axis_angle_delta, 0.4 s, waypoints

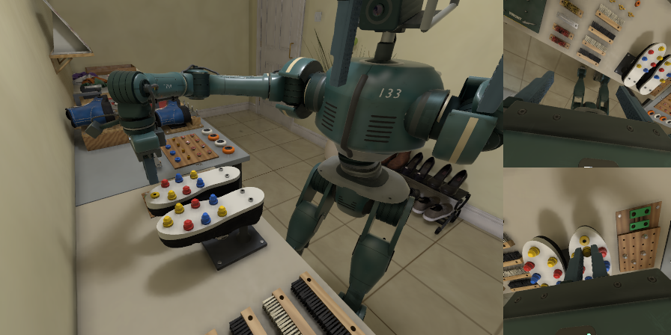R 528 -301 205, 0 1 -100, -26 -97 -1, 15. L 471 152 481, 0 0 -100, 0 -100 0, 110. Base. Camera 728 203 527, -63 -58 -52, -68 74 1

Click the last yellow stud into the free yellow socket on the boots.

right position: 0.6 0.3 -0.8; rotation: -0.01 -0.67 -0.74 0.9; gripper: 0.0
left position: 0.0 0.0 0.0
base: 0.0 0.0 0.0
